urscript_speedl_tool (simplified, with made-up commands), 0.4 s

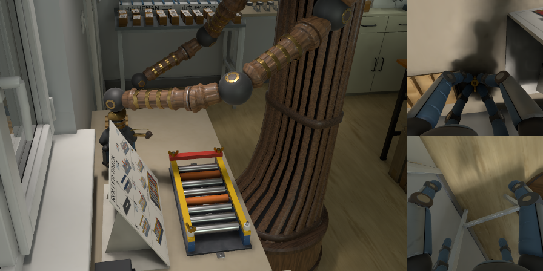R -295 1194 2042, 0 100 0, 55 0 -84, 195, tips 0 -110 179, 109 0 179, 0 109 179, -109 0 179. L -279 955 1344, 0 100 0, 73 0 -68, 21, tips 0 20 179, 21 0 178, 0 -21 179, -20 0 179. Base. Camera 1753, 2 51 86, 100 -3 0

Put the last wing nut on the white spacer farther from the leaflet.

right: speedl(in_tool([0.000, 0.000, 0.000, 0.00, 0.00, 0.00]), a=5)
right: rq_move(0)
right: set_thumb([0.000, 0.000, 0.000])
right: set_index([0.000, 0.000, 0.000])
right: set_middle([0.000, 0.000, 0.000])
right: set_ring([0.000, 0.000, 0.000])
left: speedl(in_tool([0.000, 0.000, 0.000, 0.00, 0.00, 0.00]), a=5)
left: rq_move(255)
left: set_thumb([0.000, 0.000, 0.001])
left: set_index([0.002, 0.000, 0.001])
left: set_middle([0.002, 0.000, 0.001])
left: set_ring([0.011, 0.000, 0.000])
set_base([0.000, 0.000, 0.000])
